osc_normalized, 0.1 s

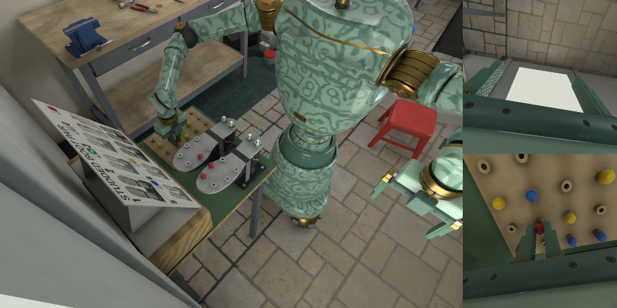R 543 -281 39, 0 0 -100, -100 -5 0, 14. L 407 412 307, 0 0 -100, 0 100 0, 110. Base. Camera 804 332 830, -38 -43 -82, -73 69 -2

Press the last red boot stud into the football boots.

[0.010, 0.032, 0.114, 0.000, 0.000, 0.000, 1.00, 0.000, 0.000, 0.000, 0.000, 0.000, 0.000, -1.00, 0.000, 0.000, 0.000]
